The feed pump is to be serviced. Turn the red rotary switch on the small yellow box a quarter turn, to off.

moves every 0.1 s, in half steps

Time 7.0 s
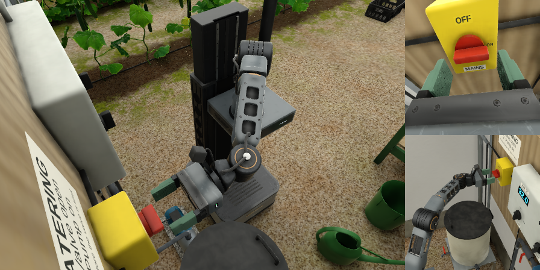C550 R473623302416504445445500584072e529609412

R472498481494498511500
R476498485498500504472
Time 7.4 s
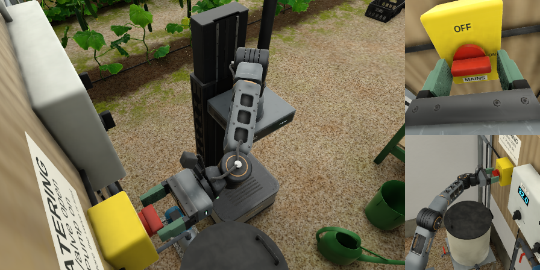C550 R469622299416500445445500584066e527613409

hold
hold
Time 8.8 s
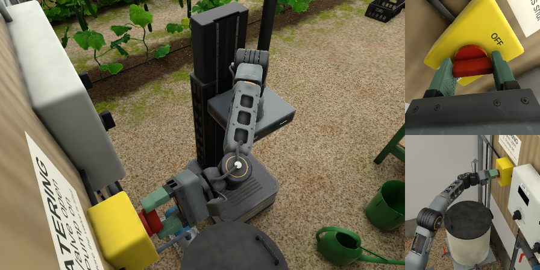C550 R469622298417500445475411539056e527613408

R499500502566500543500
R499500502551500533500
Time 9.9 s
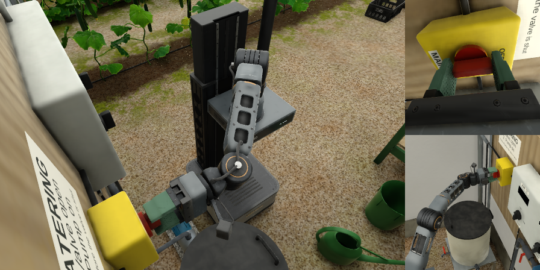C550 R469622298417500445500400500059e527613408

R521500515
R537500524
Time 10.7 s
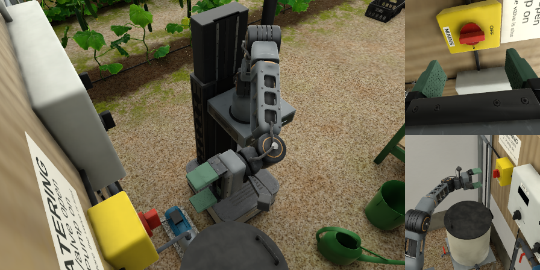C550 R489622311417499444501400500094e535602422

R515502510
R504500502
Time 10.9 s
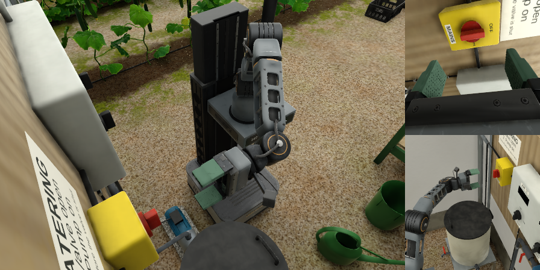C550 R492622313417500445501400500094e536602423

hold
hold
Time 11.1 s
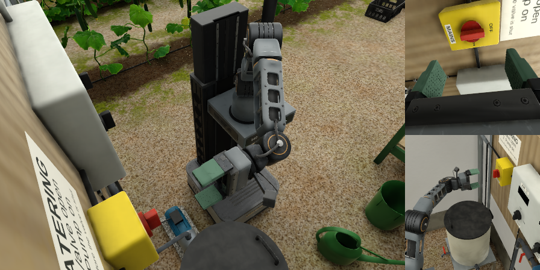C550 R492622313417500445501400500094e536602423

hold
hold
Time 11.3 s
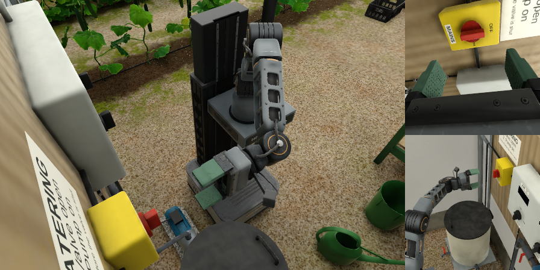C550 R492622313417500445501400500094e536602423

hold
hold
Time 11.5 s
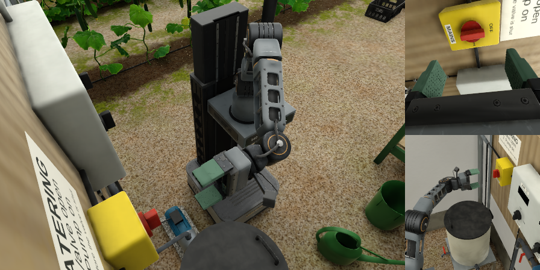C550 R492622313417500445501400500094e536602423

hold
hold
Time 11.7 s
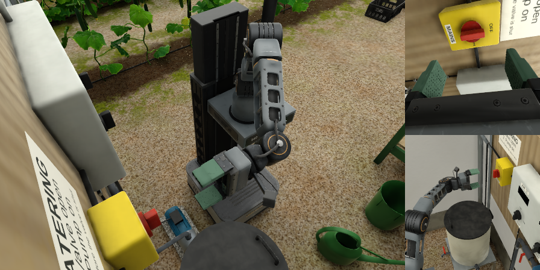C550 R492622313417500445501400500094e536602423

done
